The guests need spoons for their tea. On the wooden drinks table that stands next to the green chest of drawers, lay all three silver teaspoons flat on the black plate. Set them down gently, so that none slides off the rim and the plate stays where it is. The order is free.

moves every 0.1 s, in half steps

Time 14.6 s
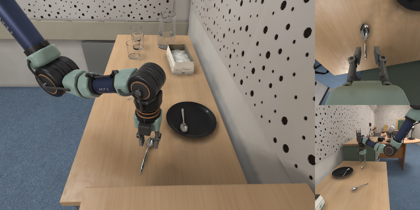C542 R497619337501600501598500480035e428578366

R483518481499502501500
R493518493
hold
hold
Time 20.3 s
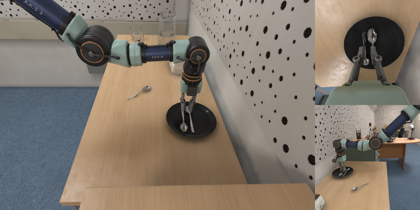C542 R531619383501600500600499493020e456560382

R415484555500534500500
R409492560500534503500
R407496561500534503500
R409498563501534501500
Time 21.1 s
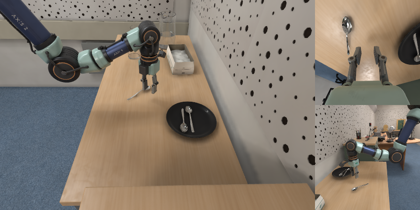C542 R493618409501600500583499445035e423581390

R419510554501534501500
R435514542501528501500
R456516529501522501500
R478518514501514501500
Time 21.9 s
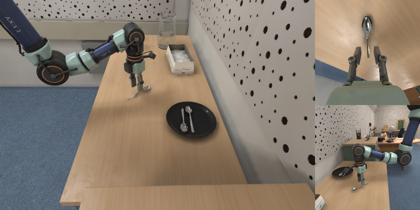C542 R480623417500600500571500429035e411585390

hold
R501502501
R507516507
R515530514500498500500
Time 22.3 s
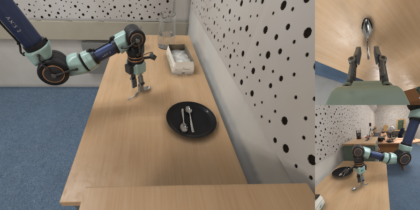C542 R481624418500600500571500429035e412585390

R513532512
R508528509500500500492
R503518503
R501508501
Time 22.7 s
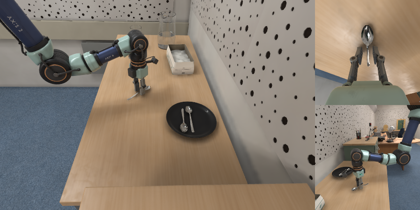C542 R483630420500600500571500430027e413585391

hold
hold
R499500499500500500473
hold
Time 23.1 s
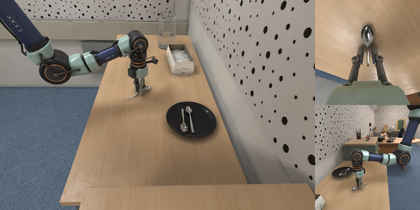C542 R483630420500600500571500430022e413585391

hold
hold
hold
hold
R501498501
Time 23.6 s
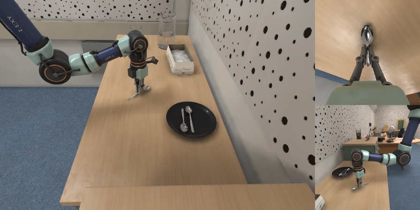C542 R483630420500600500571500430005e413585391

R501488501
R500474500
R500460500
R500456500
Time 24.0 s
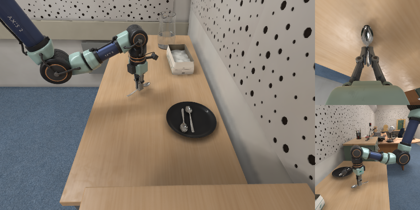C542 R483625420500600500571500430005e414584391

R500470500
hold
hold
hold
R522486486500490500500
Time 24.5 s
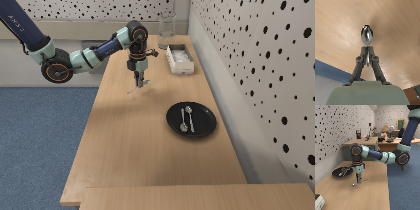C542 R483621420500600500571500430005e415584392

R546472470500482500500
R569468457500478500500
R578474452499474499500
R582478445499474499500
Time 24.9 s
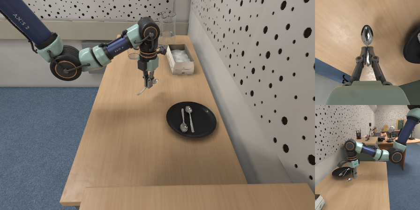C542 R496616411500600500581501442005e426580392

R584478444499474499500
R584480447499474499500
R585482445499474499500
R585482445499474499500
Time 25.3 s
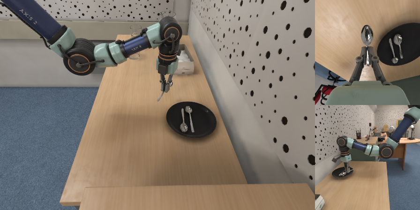C542 R514612399499600500591501459005e441572389

R585484445500474497500
R584484447500474497500
R582484445499474499500
R582484448499472499500
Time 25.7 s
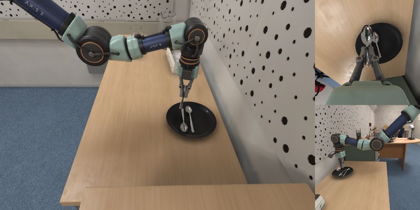C542 R532608388499600500597501478005e457560385

R578484452500472497500
R554488465500478497500
R535492476500484497500
R518496490499490499500
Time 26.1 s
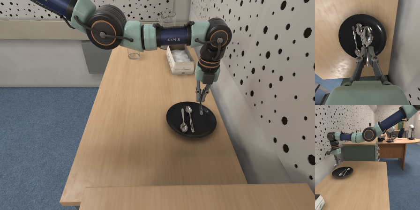C542 R544606379500600500600500494005e468545381

hold
hold
hold
R500502500
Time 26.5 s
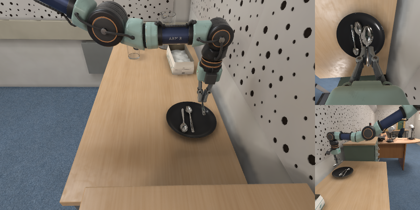C542 R545605379500600500600500496005e469543381

R500510500e500510500
R500524500e500526500
R499540501e500540500
R500550500e500542500
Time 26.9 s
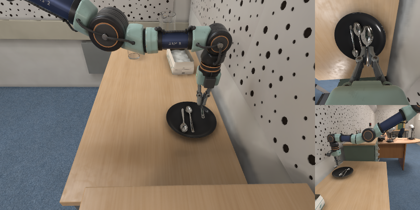C542 R545609379500600500600500496005e469548381

R500554500e500542500
R500548500e500542500
R500540500e500542500
R501540501e500542500
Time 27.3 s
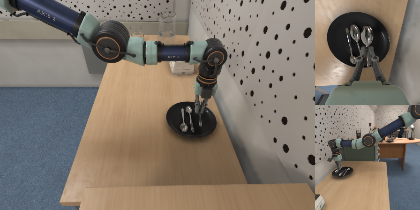C542 R545621379500600500600500496005e469557381

R500538500e500544500
R500528500e499544499
Re499526499
R500502500
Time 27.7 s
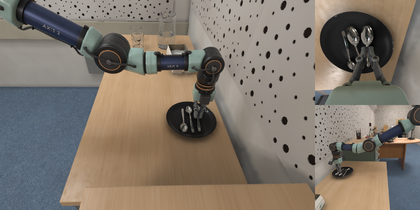C542 R545627379500600500600500496005e468565381

hold
R500502500
hold
hold
R500506500
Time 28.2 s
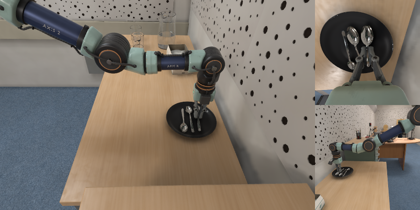C542 R545627379500600500600500496005e469565381

R500512500
R500510500
R500504500500500500510
hold
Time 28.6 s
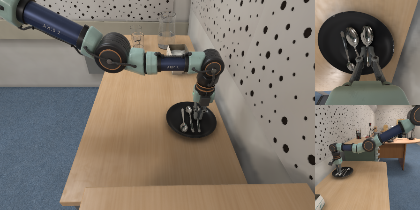C542 R545629379500600500600500496007e469565381

hold
hold
hold
hold
R500478500
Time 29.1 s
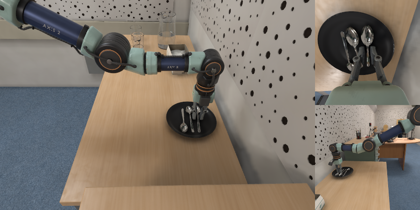C542 R545629379500600500600500496016e469565381

R500450500
R500426500
R500412500500500500540
R500408500500500500540
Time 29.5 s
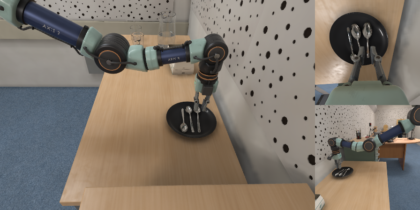C542 R545617379500600500600500496016e469565381

R500418500501500501540
R500440500501500501540
R500462500500500503540
R500482500500500503540
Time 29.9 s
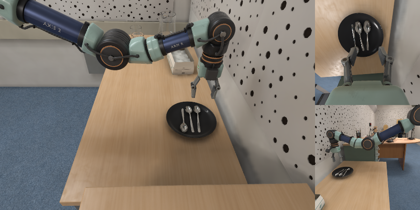C542 R545601379500600500600500496067e471561380

R500494500500500500529
hold
hold
hold
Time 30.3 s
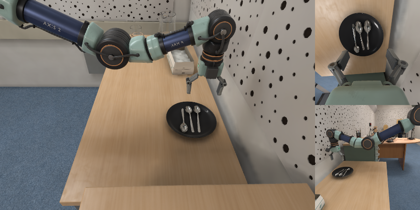C542 R545600379500600500600500496096e471561380

hold
hold
hold
hold
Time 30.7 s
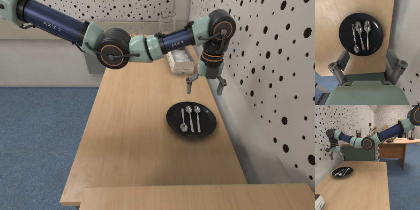C542 R545600379500600500600500496096e471561380

hold
hold
hold
hold
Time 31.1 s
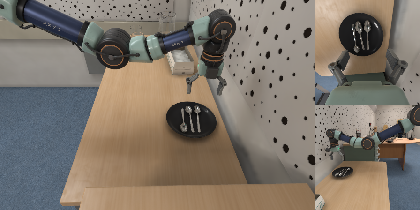C542 R545600379500600500600500496096e471561380

done
